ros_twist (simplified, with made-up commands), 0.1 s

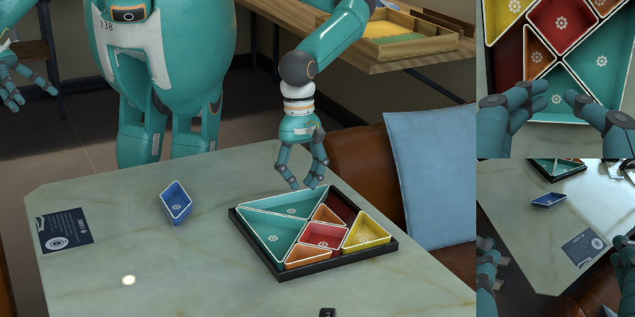R 438 -52 939, 0 73 -68, 97 16 17, 126, tips 0 -75 146, 12 74 147, -12 74 147. L 359 539 798, 11 10 -99, 72 -69 1, 17, tips 0 18 145, 12 -16 147, -12 -16 147. Base. Camera 1499 909 1441, -82 -37 -44, -40 92 -3

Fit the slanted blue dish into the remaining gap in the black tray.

right_twist: {linear: {x: 0.000, y: 0.000, z: 0.000}, angular: {x: 0.00, y: 0.00, z: 0.00}}
right_gripper: {position: 0.126}
right_thumb: {thumb_x: 0.000, thumb_y: 0.000, thumb_z: 0.000}
right_index: {index_x: 0.000, index_y: 0.000, index_z: 0.000}
right_middle: {middle_x: 0.000, middle_y: 0.000, middle_z: 0.000}
left_twist: {linear: {x: 0.022, y: -0.222, z: -0.003}, angular: {x: -0.08, y: 0.06, z: -0.04}}
left_gripper: {position: 0.017}
left_thumb: {thumb_x: 0.000, thumb_y: 0.000, thumb_z: 0.000}
left_index: {index_x: 0.000, index_y: 0.000, index_z: 0.000}
left_middle: {middle_x: 0.000, middle_y: 0.000, middle_z: 0.000}
cmd_vel: {linear: {x: 0.000, y: 0.000}, angular: {z: 0.00}}
